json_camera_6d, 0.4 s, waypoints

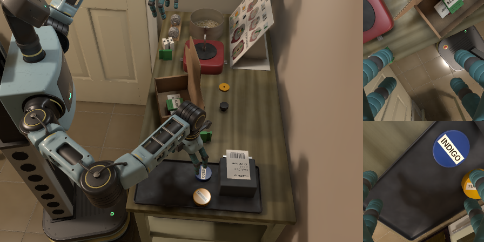R 24 121 1106, -1 62 78, 68 58 -45, 99, tips 19 -57 131, 19 58 132, -19 58 131, -19 -58 131. L -57 -400 1181, 5 69 72, -51 64 -58, 65, tips 19 41 131, 19 -41 131, -19 -41 131, -19 41 131. Base. Camera 1040, 0 -63 -78
{"right": {"position": [0.024, 0.121, 1.106], "rotation": [0.734, -0.528, 0.427, 0.679, 0.579, -0.452], "gripper": 0.099, "thumb": [0.019, -0.057, 0.131], "index": [0.019, 0.058, 0.132], "middle": [-0.019, 0.058, 0.131], "ring": [-0.019, -0.058, 0.131]}, "left": {"position": [-0.057, -0.400, 1.181], "rotation": [0.860, 0.335, -0.385, -0.508, 0.640, -0.576], "gripper": 0.065, "thumb": [0.019, 0.041, 0.131], "index": [0.019, -0.041, 0.131], "middle": [-0.019, -0.041, 0.131], "ring": [-0.019, 0.041, 0.131]}, "base": [0.000, 0.000, 0.000]}

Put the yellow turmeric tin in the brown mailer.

{"right": {"position": [0.040, 0.185, 1.072], "rotation": [0.304, -0.742, 0.598, 0.953, 0.243, -0.183], "gripper": 0.099, "thumb": [0.019, -0.058, 0.131], "index": [0.019, 0.058, 0.132], "middle": [-0.019, 0.058, 0.131], "ring": [-0.019, -0.058, 0.131]}, "left": {"position": [-0.057, -0.400, 1.181], "rotation": [0.860, 0.335, -0.385, -0.508, 0.640, -0.576], "gripper": 0.066, "thumb": [0.019, 0.041, 0.131], "index": [0.019, -0.041, 0.131], "middle": [-0.019, -0.041, 0.131], "ring": [-0.019, 0.041, 0.131]}, "base": [0.000, 0.000, 0.000]}
